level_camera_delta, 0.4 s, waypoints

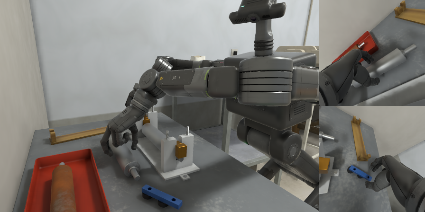R -96 278 894, -1 100 0, -100 -1 8, 41, tips 16 19 124, 23 74 125, 6 75 125, -10 40 66, -22 39 59. L -116 300 586, 0 100 0, 91 0 42, 60, tips 15 -10 125, 23 -85 125, 6 -84 126, -10 -40 66, -21 -39 59. Base. Camera 340, 0 27 96, 100 0 0

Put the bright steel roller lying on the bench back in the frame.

R499499501500500500501t500500500i500501500m500500500r500500499l500500499 L501519501501500501501t500500500i500500500m500500499r500500500l499500499 B500500500
